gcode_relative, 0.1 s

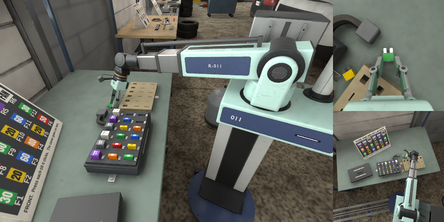R 116 -659 20, 38 -20 -90, -48 -88 0, 28. Base. Camera 646 -88 537, -71 -35 -62, -44 90 0

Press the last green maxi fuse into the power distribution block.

G91 G1 X3.4 Y8.6 Z13.9 A4.5 B-2.6 C-5.9 S23.5
